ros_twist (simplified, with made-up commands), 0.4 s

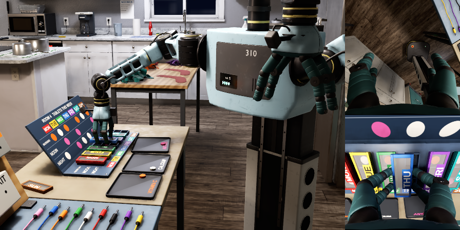R 186 -614 60, 0 1 -100, -77 -64 0, 36, tips 19 -26 130, 19 26 131, -19 26 131, -19 -26 131. L 357 311 400, 0 0 -100, 0 -100 0, 112, tips 19 66 131, 19 -66 131, -19 -66 131, -19 66 131. Base. Camera 1019 708 572, -65 -72 -26, -74 67 -1

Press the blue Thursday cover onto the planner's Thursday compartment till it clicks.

right_twist: {linear: {x: -0.021, y: -0.021, z: -0.028}, angular: {x: -0.01, y: 0.00, z: 0.00}}
right_gripper: {position: 0.022}
right_thumb: {thumb_x: 0.000, thumb_y: 0.000, thumb_z: 0.000}
right_index: {index_x: 0.000, index_y: 0.000, index_z: 0.000}
right_middle: {middle_x: 0.000, middle_y: 0.000, middle_z: 0.000}
right_ring: {ring_x: 0.000, ring_y: 0.000, ring_z: 0.000}
left_twist: {linear: {x: -0.001, y: -0.001, z: 0.000}, angular: {x: 0.00, y: 0.00, z: 0.00}}
left_gripper: {position: 0.112}
left_thumb: {thumb_x: 0.000, thumb_y: 0.000, thumb_z: 0.000}
left_index: {index_x: 0.000, index_y: 0.000, index_z: 0.000}
left_middle: {middle_x: 0.000, middle_y: 0.000, middle_z: 0.000}
left_ring: {ring_x: 0.000, ring_y: 0.000, ring_z: 0.000}
cmd_vel: {linear: {x: 0.000, y: 0.000}, angular: {z: 0.000}}
